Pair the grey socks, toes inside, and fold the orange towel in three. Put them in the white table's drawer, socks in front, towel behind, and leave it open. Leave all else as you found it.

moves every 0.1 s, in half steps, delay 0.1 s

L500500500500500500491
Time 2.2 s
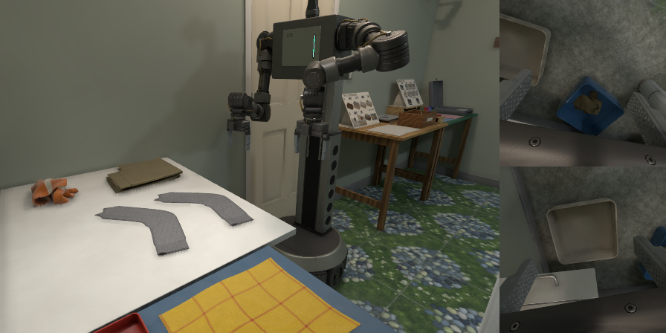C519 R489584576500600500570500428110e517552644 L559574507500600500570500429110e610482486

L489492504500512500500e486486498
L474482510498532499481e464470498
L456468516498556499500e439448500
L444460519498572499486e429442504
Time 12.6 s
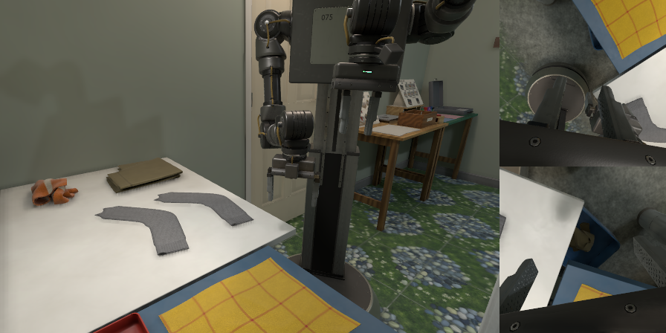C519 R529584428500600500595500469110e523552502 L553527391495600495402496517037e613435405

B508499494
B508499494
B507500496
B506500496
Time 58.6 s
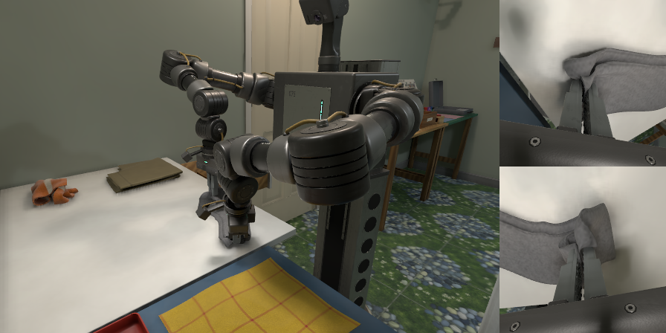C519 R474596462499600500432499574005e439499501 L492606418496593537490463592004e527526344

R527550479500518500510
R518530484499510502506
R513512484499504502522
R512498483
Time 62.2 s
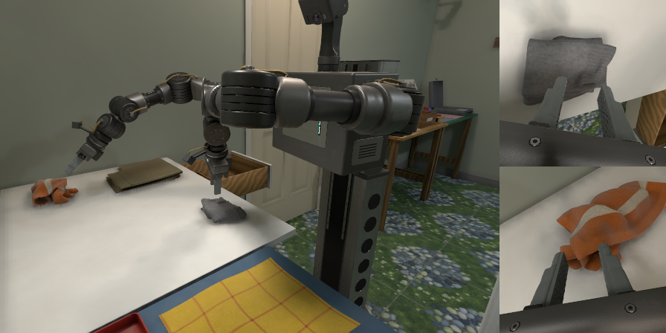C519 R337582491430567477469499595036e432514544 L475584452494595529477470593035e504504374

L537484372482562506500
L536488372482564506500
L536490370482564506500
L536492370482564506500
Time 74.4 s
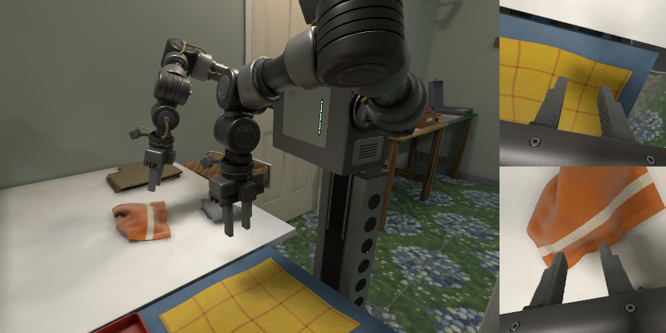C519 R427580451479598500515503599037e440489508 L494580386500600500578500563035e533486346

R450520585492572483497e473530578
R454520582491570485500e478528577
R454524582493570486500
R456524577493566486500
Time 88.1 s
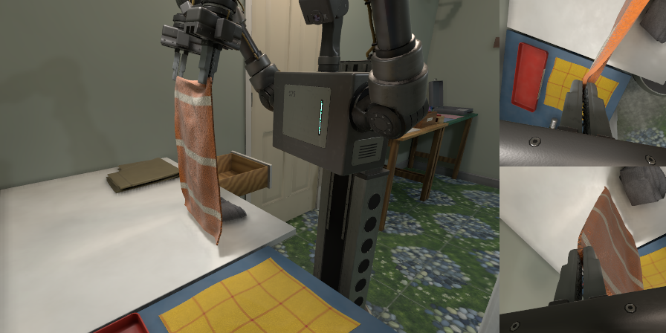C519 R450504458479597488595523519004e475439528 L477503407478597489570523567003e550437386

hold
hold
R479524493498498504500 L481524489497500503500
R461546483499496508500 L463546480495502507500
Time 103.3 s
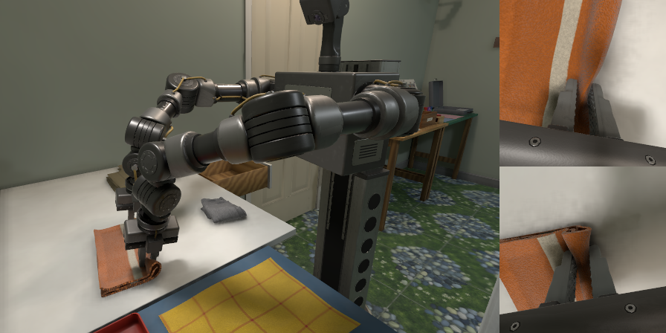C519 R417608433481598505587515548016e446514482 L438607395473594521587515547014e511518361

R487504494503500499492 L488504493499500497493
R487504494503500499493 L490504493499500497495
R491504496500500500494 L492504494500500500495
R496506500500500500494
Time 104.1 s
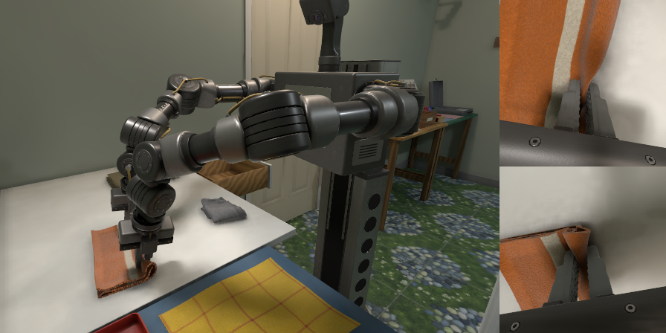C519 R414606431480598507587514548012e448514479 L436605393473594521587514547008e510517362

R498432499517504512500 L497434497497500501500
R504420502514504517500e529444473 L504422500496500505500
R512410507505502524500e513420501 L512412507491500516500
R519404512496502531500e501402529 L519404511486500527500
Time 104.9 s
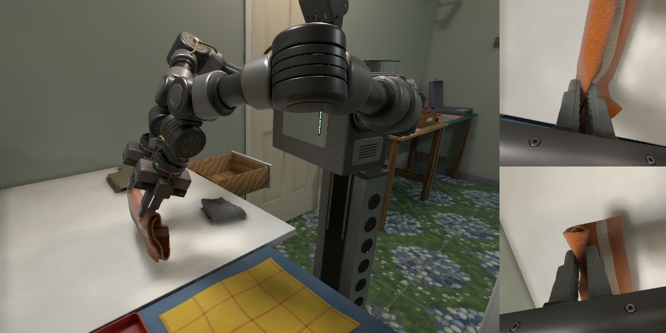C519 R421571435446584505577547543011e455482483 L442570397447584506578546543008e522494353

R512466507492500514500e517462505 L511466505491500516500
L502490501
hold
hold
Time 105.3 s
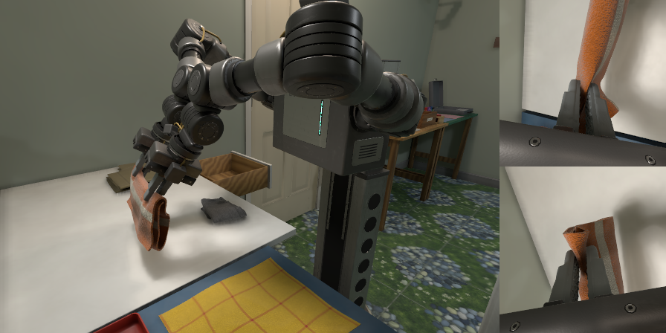C519 R422566436441581502574553541010e457477484 L443566397441581503574553541008e524491352

hold
hold
hold
hold
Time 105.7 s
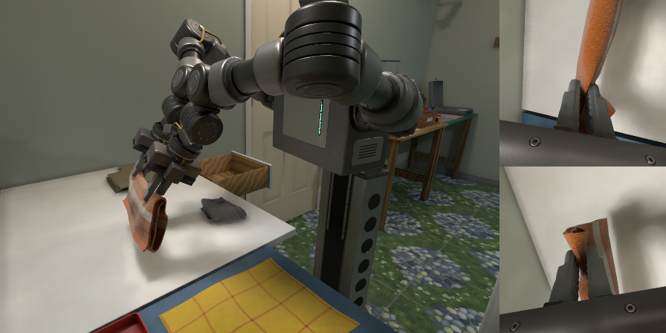C519 R422566436441581502574553541010e457477484 L443566397441581503575553541008e524491352

hold
hold
hold
hold
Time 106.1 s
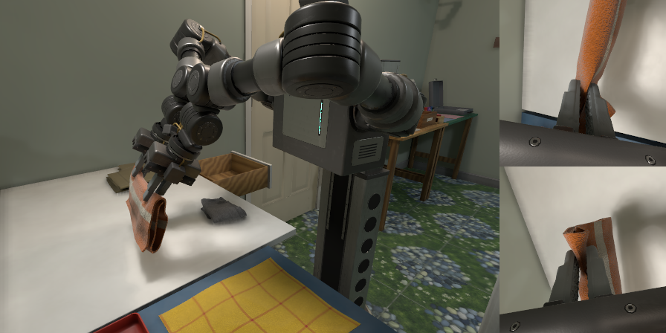C519 R422566436441581502574553541010e457477484 L443566397441581503575553541008e524491352

hold
hold
hold
hold
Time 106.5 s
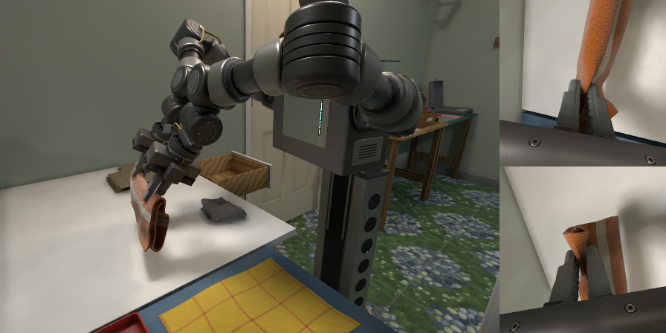C519 R422566436441581502574553541010e457477484 L443566397441581503575553541008e524491352

hold
hold
hold
hold
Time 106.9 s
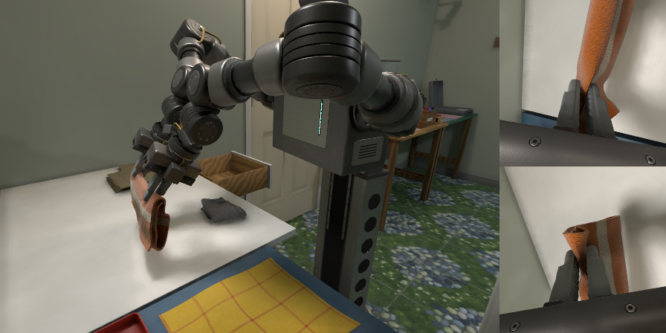C519 R422566436441581502574553541010e457477484 L443566397441581503575553541008e524491352

hold
hold
B498500501
B492500505
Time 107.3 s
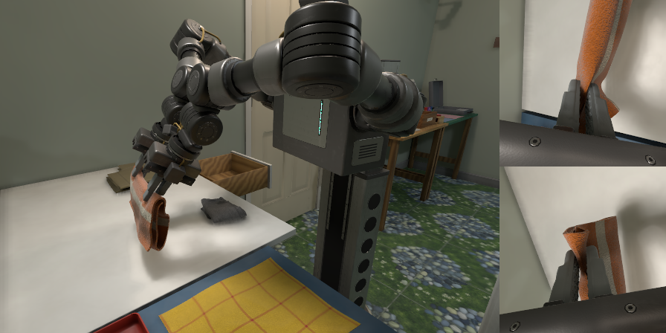C519 R422567436441581502574553541010e457477484 L443566398441581503575553541008e524491352

B485500511
B478500517
B471499523
L504496500 B464499528
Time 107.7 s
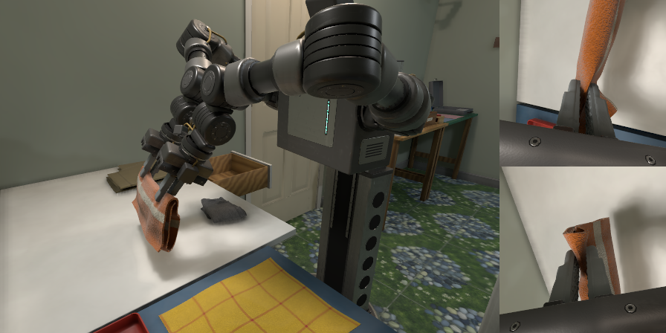C519 R432567434441581500573553544010e465477484 L455566397441581501573553544008e537491355

L505498498 B458499530
B453498533
R501498503 B447498538
B443498539
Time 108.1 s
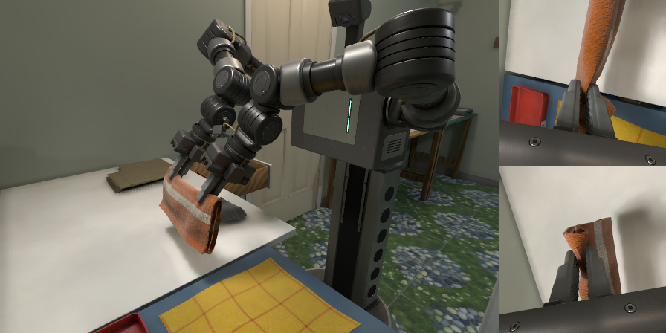C519 R455567431442581494568553551010e483477483 L481566396441581495568553550008e568491362

B439497541
B435497545
R502498501 B432497545
B429496546
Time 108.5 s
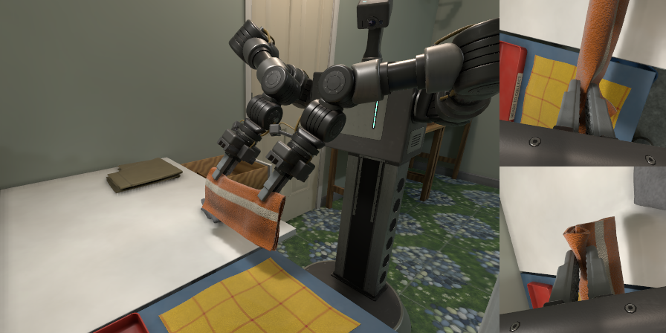C519 R487566430443581486561553559010e508477486 L518566399442581488561553559008e607491377

R501498503 B428496549
B429496547
L500500500500498500500 B428496546
B428496545
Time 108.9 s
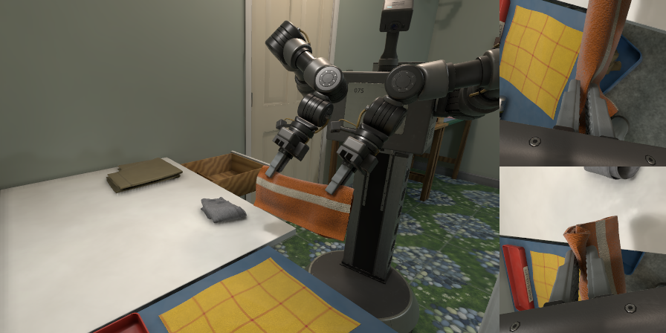C519 R523566434445581478551553567010e535477493 L558566408445581479551553567008e650491400

B429497545
B433497543
B435497543
B438497541
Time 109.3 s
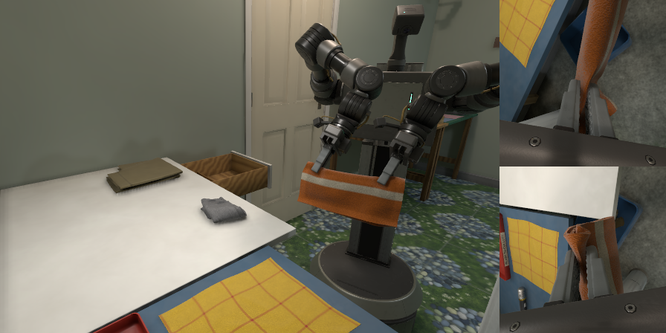C519 R556566444449581470541553574010e560477503 L594566423448581471541553574008e686491427

L498500499 B443497537
B448498533
R496502500 B452498530
B458498527
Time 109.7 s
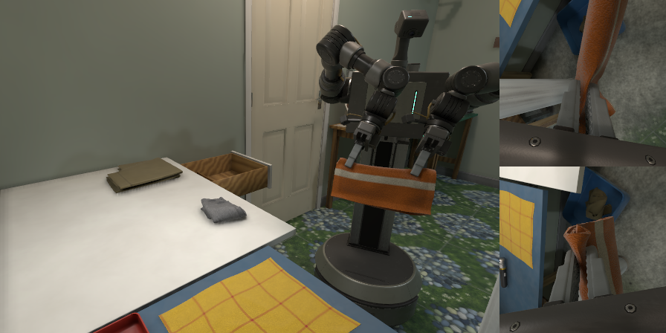C519 R580566455452581465533553578010e578477514 L620566438452581466533553578008e711491452

B464498523
B470499518
R496502498 L496500498 B477499513
B485499509
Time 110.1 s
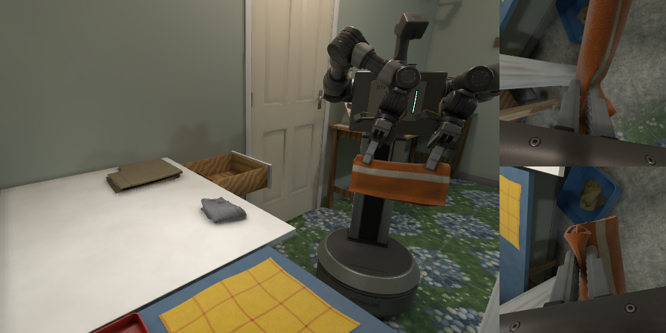C519 R594566462455581462528553580010e587477521 L635566448454581463528553580008e725491468

L496502498 B492499505
R496502498502500501500 B498499501
B503499496
L501500498 B507499489
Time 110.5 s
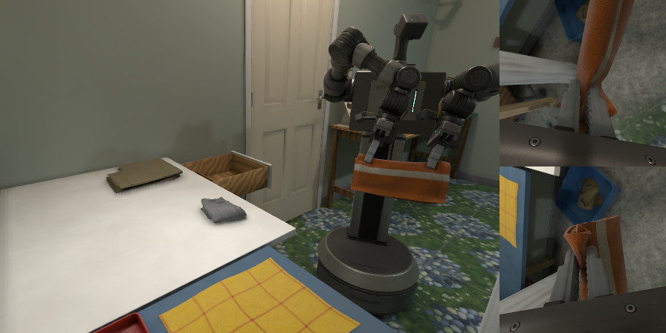C519 R593566464454581463529553580010e588477523 L634566449454581463529553580008e724491469

B510499483
B513499476
L497500501500500500500 B516499468
R496502500 B519499462
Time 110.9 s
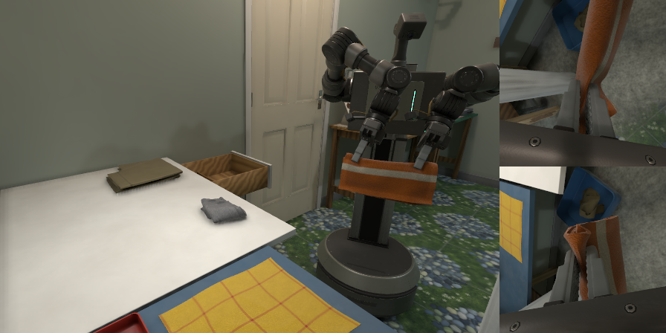C519 R580566466451581466535553577010e579477525 L620566448451581467535553577008e712491460

B522499456
B525498450
R497500501500502500500 L498500499 B527498444
B529498441
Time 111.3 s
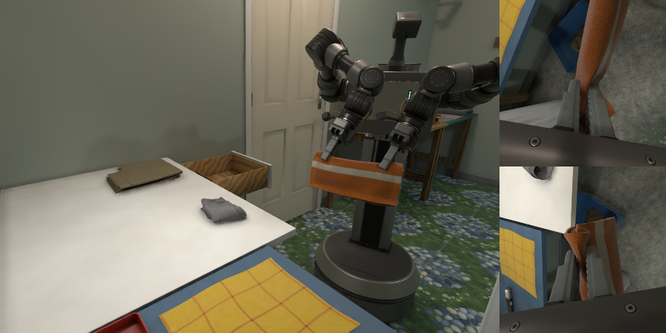C519 R555566473446581475547553571010e564477532 L591566449446581476547553571008e683491446

B531498437
B533498431
L499500502 B535497427
B536497425
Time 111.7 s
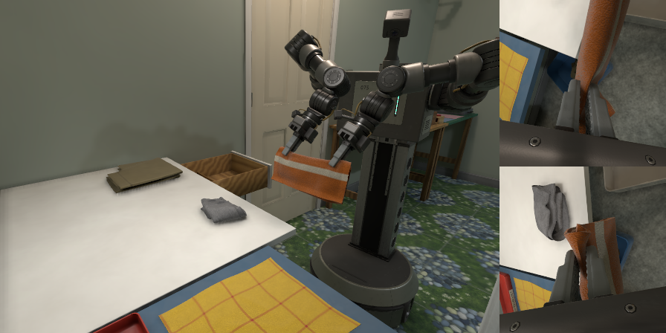C519 R524566489442580487561553559010e546477544 L554566457442581488561553559008e644492434

R498500506 B537497423
L499498502 B537497422
B538497419
L499500502 B537497421
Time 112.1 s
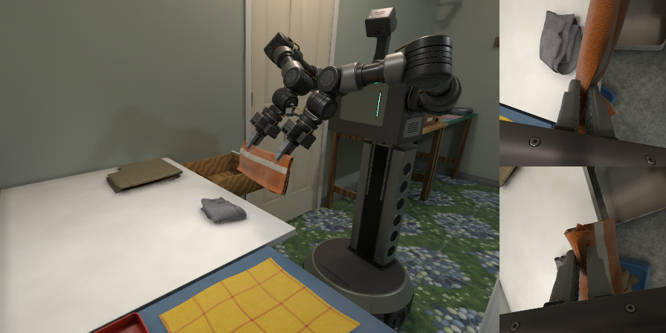C519 R493566515441581502574553542010e528477563 L515566477441581503574553542008e596491433

B538497420
B537497423
B535497425
B534497427
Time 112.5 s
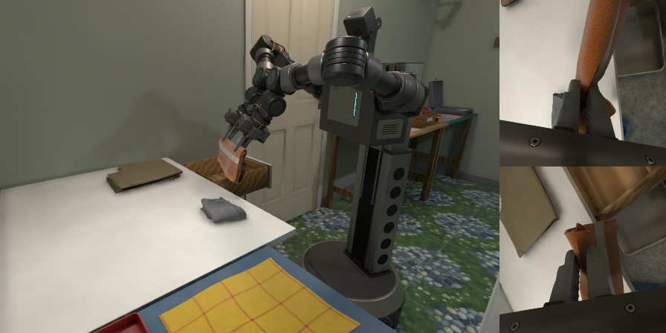C519 R470567548443581517582553522010e516477586 L482566506443581517582553522008e549492442

B533497431
B532498435
B530498439
R500500500 B526498445
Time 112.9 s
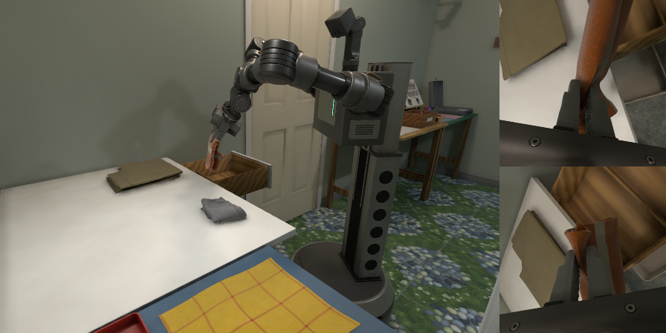C519 R458567580448581528585553504010e510477607 L460566536448581529585553504008e512492460

R503498499 L503498497 B524498449
B522499455
B519499463
B516499468
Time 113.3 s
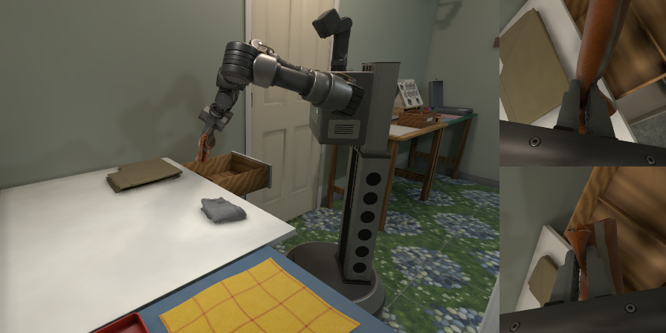C519 R453566603453581536584553492010e509477622 L449566560453581536584553492008e489492476

R501498498 L502498496 B512499473
B509499479
R503498499 B506499486
R502498496 L502498496 B503499492
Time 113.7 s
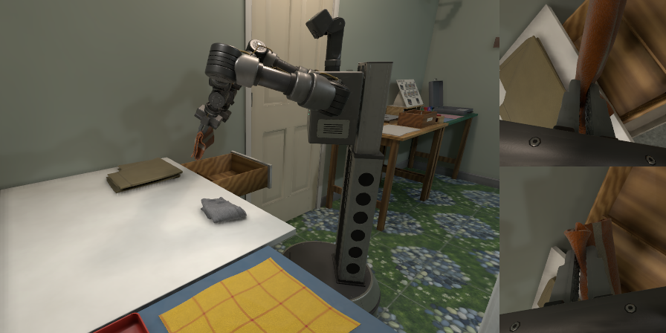C519 R452566613455581539584553486010e509477628 L445566570455581539584553486008e480492484

R501500498500500500500
hold
R502498501
hold
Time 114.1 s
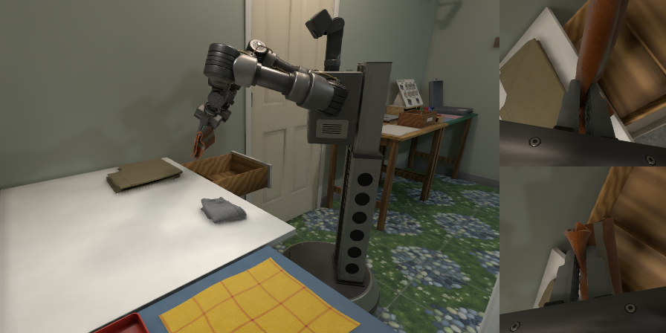C519 R452566613455581539584553486010e509477629 L445566570456580539584553486008e480492484

hold
hold
hold
R500500500500500500500 L500500500500500500500 B500500500
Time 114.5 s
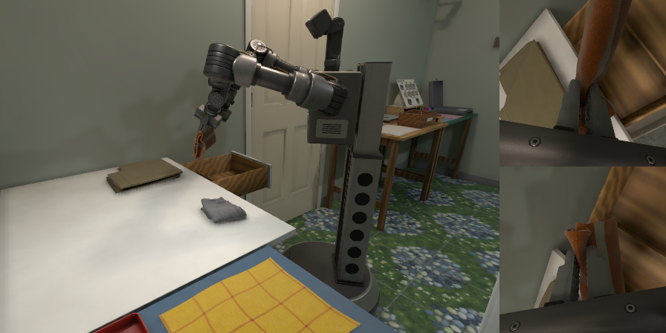C519 R452566613455581539584553486010e509477629 L445566571456581539584553486008e479492485

hold
hold
hold
hold
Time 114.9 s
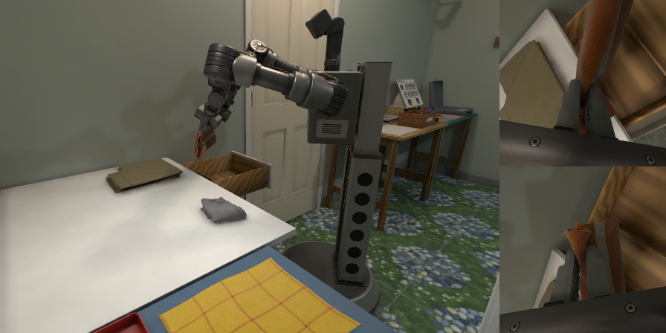C519 R452566614455581539584553487010e509477629 L445566571456580539584553486008e479492485

hold
hold
hold
hold
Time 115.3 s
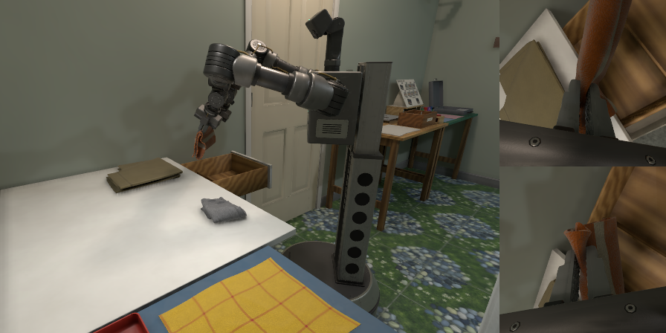C519 R452566613455581539584553487010e509477629 L445566571456580539584553486008e479492485

hold
hold
hold
hold
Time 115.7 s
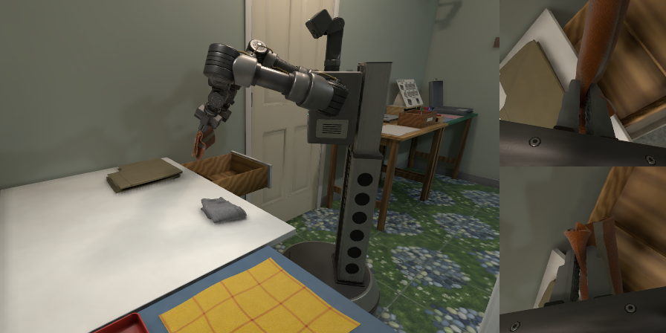C519 R452566613455581539584553487010e509477629 L445566571456580539584553486008e479492485

hold
hold
hold
hold
R480516496499484502500 L504516502499484502500
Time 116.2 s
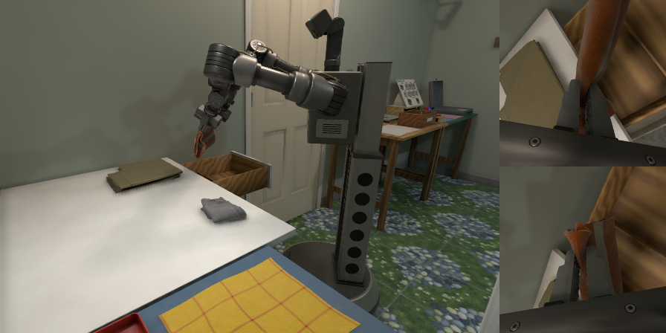C519 R452566613455581539584553487010e509477629 L445566571456580539584553486008e479492485

R457534493498468504500 L507536503498466504500
R440550492498456506500 L509550508498454506500
R435556489497448507500e484558563 L509554510497450507500
R434558487497444507500e486566572 L509556508497446507500
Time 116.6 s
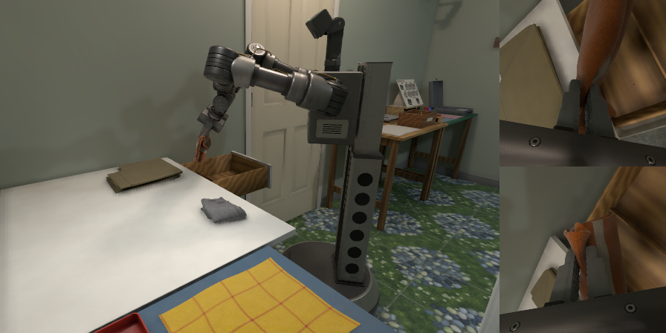C519 R443574612446580527583555506010e507485637 L446574571446580527583555506008e478494500

R435556485497444507500e490572574 L513556506497446507500e514514630
R434558482496444509500e493578571 L514558504497446507500e527508640
R435562483498446510500e496588566 L512560503497446507500e536516635
R444568484497454512500e497594549 L506568501498454510500e532538614
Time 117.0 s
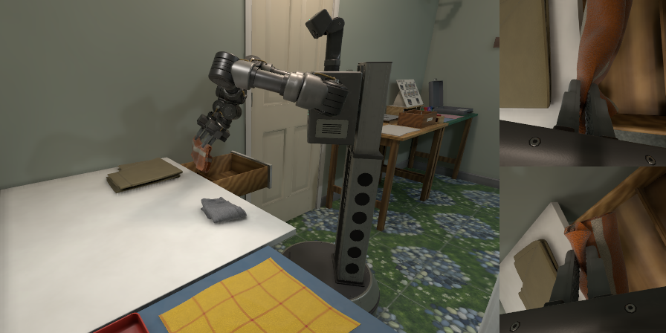C519 R430586609437577502573559535010e505501650 L448586572436577502573559534008e482497527

R451576483495464511500 L502576496498464510500
R462578482495476511500 L496580489496478509500
R471582481495488511500e497592503 L489582485495488507500
R476576481493496510500e500592496 L480578481495496507500
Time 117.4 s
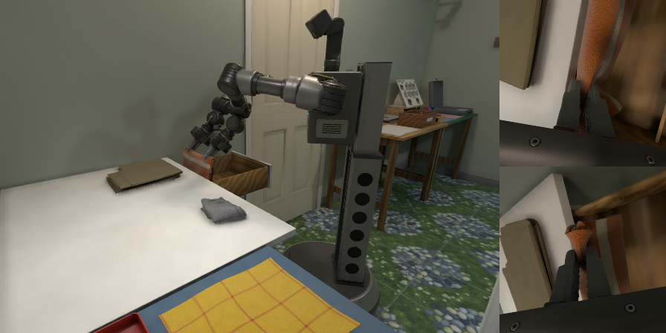C519 R421602605433573486560564548010e504519653 L448602572433573486560565547008e485512540

R473570482494500508500 L476570479495500507500
R470564478497500507500 L473564476495500507500e495564491
R473562477 L476564475e491570476
R487564490507500494500 L488566486506500492500e485564459
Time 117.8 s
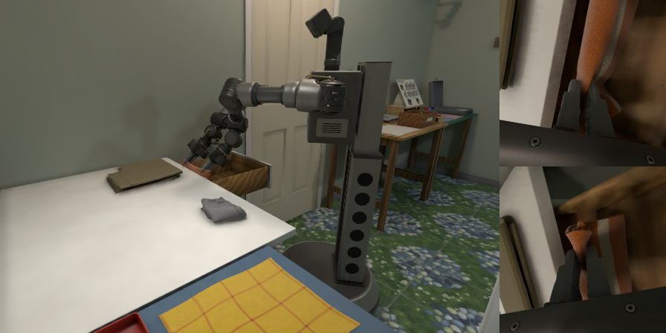C519 R415617601430570483557568546010e503534646 L443616568430569483557569546008e485525539

R507566505516500483500 L507570503515500480500e482554446
R521564518521500476500e498532454 L520566513522500475500
R525560522523500473500e499532447 L527560518525500472500
R528556525524500469500 L528554521524500469500
